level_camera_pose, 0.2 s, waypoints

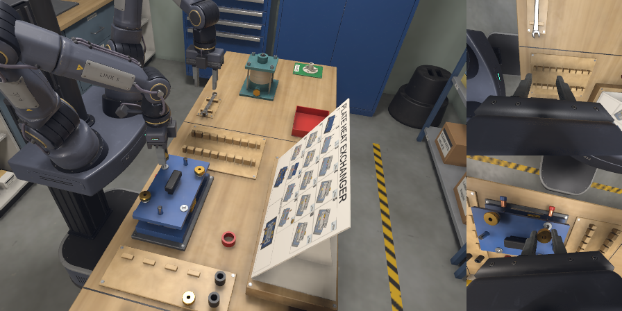R -172 619 668, 1 100 -1, -4 1 100, 29. L -69 553 954, 0 100 0, 97 0 -24, 50. Base. Camera 756, 3 67 74, 100 -4 0
R457655417501600499496501600029 L483638488500600500597500476050 B500500500

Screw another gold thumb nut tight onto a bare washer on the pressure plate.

R457658419501600499468501595000 L483638489
